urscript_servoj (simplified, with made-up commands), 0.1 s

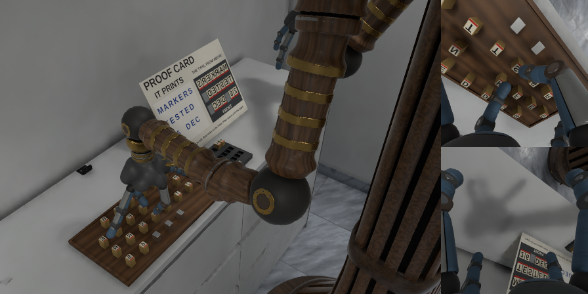R joints -51 27 83 106 -29 -108 -130, 569 -349 1122, 0 0 -100, 0 100 0, 195, tips 0 -110 179, 109 0 179, 0 109 179, -109 0 179. L joints -56 -22 61 101 19 -89 9, 440 421 963, 0 0 -100, -98 -20 0, 26, tips 0 23 178, 146 0 157, 0 -23 179, -144 0 159. Torso joints 732. Camera -300 833 1826, 58 -53 -62, -67 -74 1
right: servoj([-0.8892, 0.4784, 1.4456, 1.8537, -0.5003, -1.8780, -2.2762])
right: rq_move(0)
right: set_thumb([0.000, -0.110, 0.179])
right: set_index([0.109, 0.000, 0.179])
right: set_middle([0.000, 0.109, 0.179])
right: set_ring([-0.109, 0.000, 0.179])
left: servoj([-0.9716, -0.3877, 1.0564, 1.7631, 0.3384, -1.5603, 0.1521])
left: rq_move(222)
left: set_thumb([0.000, 0.023, 0.178])
left: set_index([0.146, 0.000, 0.157])
left: set_middle([0.000, -0.023, 0.179])
left: set_ring([-0.144, 0.000, 0.159])
set_torso([0.732])

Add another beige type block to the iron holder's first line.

left: servoj([-0.9595, -0.4245, 1.1194, 1.7391, 0.3799, -1.5420, 0.0746])
left: set_ring([-0.146, 0.000, 0.157])
